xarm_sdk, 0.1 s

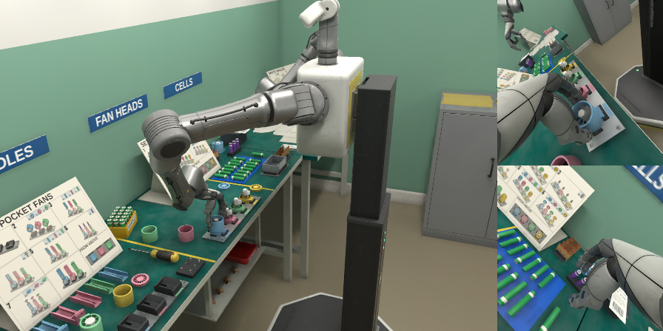R 573 -498 168, 1 0 -100, 96 26 1, 56, tips 13 15 134, 25 87 136, 7 87 136, -11 43 71. L 393 205 62, -1 1 -100, 7 100 1, 59, tips 12 -13 134, 25 -88 135, 7 -88 135, -11 -44 71. Base. Camera -268 1404 863, 37 -84 -40, -92 -39 -4
right.set_servo_cartesian([573.0, -498.4, 168.5, 179.7, -0.1, 105.2])
right.set_gripper_position(460)
right.move_thumb(12.7, 14.5, 134.0)
right.move_index(25.5, 86.6, 135.9)
right.move_middle(7.0, 87.0, 135.6)
right.move_ring(-10.7, 43.2, 71.1)
left.set_servo_cartesian([393.2, 205.2, 62.4, 179.4, -0.8, 175.9])
left.set_gripper_position(482)
left.move_thumb(12.5, -13.2, 134.0)
left.move_index(25.4, -88.1, 135.5)
left.move_middle(6.7, -88.4, 135.5)
left.move_ring(-10.6, -43.8, 70.6)
base.move(0.0, 0.0, 0.0)

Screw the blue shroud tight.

right.set_servo_cartesian([573.3, -498.8, 168.0, 179.7, -0.1, 105.2])
right.set_gripper_position(461)
right.move_thumb(12.9, 14.1, 134.1)
right.move_index(25.5, 86.5, 135.9)
right.move_middle(6.9, 86.5, 135.5)
right.move_ring(-10.8, 43.6, 70.6)
left.set_servo_cartesian([392.9, 204.0, 62.9, 180.1, -0.6, 203.8])
left.set_gripper_position(481)
left.move_thumb(12.1, -13.2, 133.9)
left.move_index(25.4, -88.0, 135.5)
left.move_middle(6.7, -88.6, 135.5)
left.move_ring(-10.6, -43.9, 70.2)
